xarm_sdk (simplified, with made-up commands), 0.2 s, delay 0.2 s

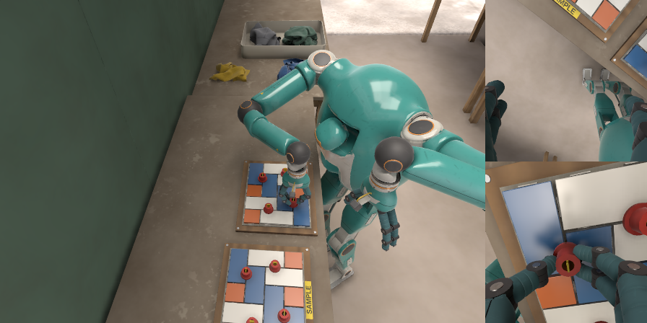R 337 63 54, 0 0 -100, 76 -65 0, 15, tips 0 -17 145, 12 16 146, -12 16 146. L 322 346 284, 0 0 -100, 0 -100 0, 126, tips 0 75 145, 12 -74 147, -12 -74 147. Base. Camera 782 627 995, -29 -63 -72, -89 46 -5
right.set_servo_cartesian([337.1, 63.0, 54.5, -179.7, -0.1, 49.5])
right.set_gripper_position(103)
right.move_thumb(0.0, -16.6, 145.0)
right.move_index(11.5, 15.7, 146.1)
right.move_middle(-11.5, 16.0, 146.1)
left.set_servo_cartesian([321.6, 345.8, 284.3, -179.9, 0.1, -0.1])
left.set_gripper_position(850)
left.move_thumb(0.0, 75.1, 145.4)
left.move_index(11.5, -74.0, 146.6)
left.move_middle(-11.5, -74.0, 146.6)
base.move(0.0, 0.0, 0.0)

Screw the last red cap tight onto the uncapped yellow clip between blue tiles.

right.set_servo_cartesian([338.2, 64.0, 53.5, -179.9, 0.2, 22.2])
right.set_gripper_position(2)
right.move_thumb(0.0, 0.6, 137.9)
right.move_index(11.5, 2.2, 141.3)
right.move_middle(-11.5, 1.6, 140.4)
left.set_servo_cartesian([321.8, 346.0, 284.4, -179.9, 0.1, -0.1])
base.move(0.0, -0.1, 0.0)
